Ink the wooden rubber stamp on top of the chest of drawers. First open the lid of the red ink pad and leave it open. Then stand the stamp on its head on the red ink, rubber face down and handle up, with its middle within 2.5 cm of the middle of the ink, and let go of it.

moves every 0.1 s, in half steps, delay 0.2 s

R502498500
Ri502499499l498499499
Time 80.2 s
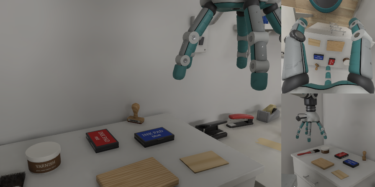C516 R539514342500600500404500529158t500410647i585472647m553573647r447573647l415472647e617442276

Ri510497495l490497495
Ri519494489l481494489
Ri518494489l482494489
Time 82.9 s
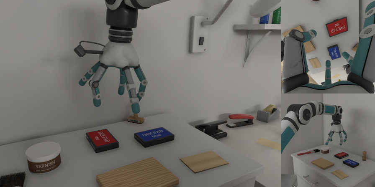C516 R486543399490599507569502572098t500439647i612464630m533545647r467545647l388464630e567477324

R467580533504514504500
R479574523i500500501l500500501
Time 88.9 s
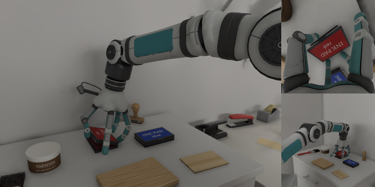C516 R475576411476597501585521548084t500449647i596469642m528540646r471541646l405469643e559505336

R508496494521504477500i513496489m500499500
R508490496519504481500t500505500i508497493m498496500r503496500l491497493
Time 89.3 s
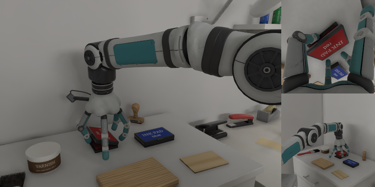C516 R475577411500598518589492546085t500449647i609465633m529541647r470541646l393465634e553511332

R512480500t500504500r502496500
R514466502i501500500r501498500
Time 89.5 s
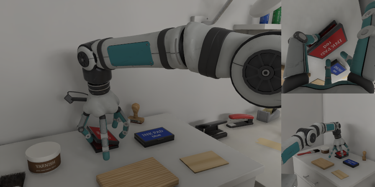C516 R476576411505597523589485544080t500452647i611464630m528539647r472539646l390464631e552512331

R518460503t500506499i496501503m497495499r503496500l503501502
R522462505t500507498i494502505m496495499r504496499l506502505
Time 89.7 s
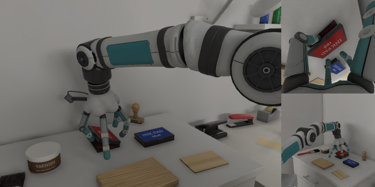C516 R477575411506597523589485544078t500454647i612464630m527538647r472538646l388464630e552510331

R526464509t500509498i492503507m495493499r505494499l506502505
R530468511t500505499i494502505m497496499r503496499l506502505
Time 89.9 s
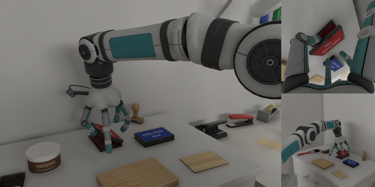C516 R478571412505597523589485544074t500456647i613463629m526536647r473537646l388464630e553507331

R534474513t500505499m497495499r503495499l506502505
R534480515498500498500t500503500i498500501m498497500r502497500l506502504
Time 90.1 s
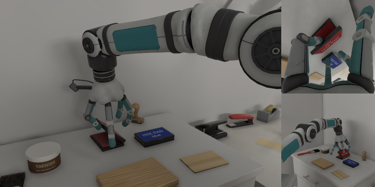C516 R480567413505597523589485544065t500460645i606466635m524533646r475534646l391465633e555504331

R537490517t500505499m497496499r503496499l506502504
R537502517498500496500t500502500i499500501m499498500r502498500l506502504
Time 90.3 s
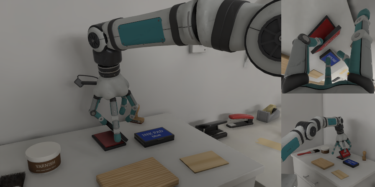C516 R484564415505597523589485544058t500464645i602467639m522530645r478531645l396466636e557500332

R534512515498500496500t500504499i497501502m497497499r503496499l507502504
R532522513496500496500t500504499i496501502m498497499l507502504
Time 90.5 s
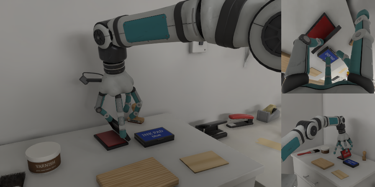C516 R488563417506597522588485544053t500467644i600467640m520528645r479529645l399467639e558499333

R530526513496500496500i498501502m497497499r502497499l506502503
R524524511t500501500i498501501m499499500r501499500l505502503
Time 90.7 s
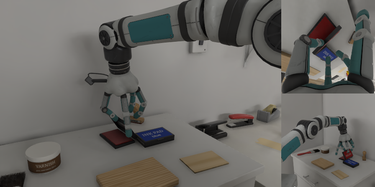C516 R491564419507597521588484544050t500468644i600467639m519526645r480528645l402468640e559499334

R516516506500500498500t500499501m500500501r500500501l499500500
R506504498t500500501i501500499m500500501r500500501l497499498
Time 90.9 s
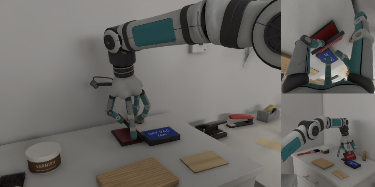C516 R494566421508598520588483544045t500471644i597468641m518525644r481526644l406469643e560500335

R492492490t500502500i500500499m499498500r501498500l497499498
R482480487502498502500t500503500i499500500l499500499
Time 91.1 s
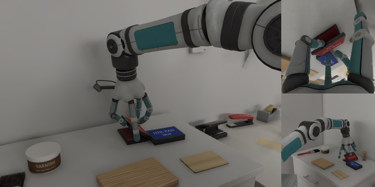C516 R496570422509598519588483544044t500471644i596469642m517524644r482525644l408470644e561500336

R484470486504492500500t500504499i497501502m498497499r502497499l501500501
R492464488504484498500t500495503i515495489m502503502r498502502l483494488
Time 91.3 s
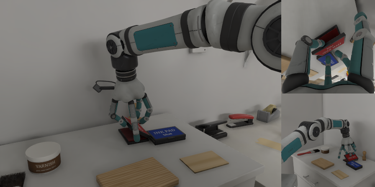C516 R496570422510598519588483544044t500471644i597469642m517524645r482525645l407470643e560501336

R496464492504476496500i515495489m503504502r498503502l484495489
R498464496504468494500i512496491l486496490
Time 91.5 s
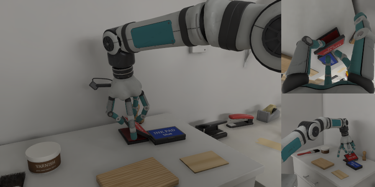C516 R493566421509597521587482546039t500474644i596469642m516523645r483524645l406470643e560500335

R500468502504464492500i507498494l492498494
R502468510506464492500t500499500
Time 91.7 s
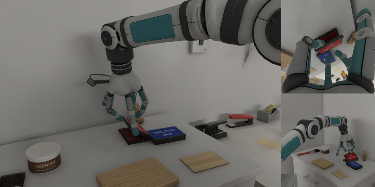C516 R493563420509597523582480554045t500470646i605466635m518524646r482525646l395466636e560498333

R506474516506466494500
R511478520506466496500
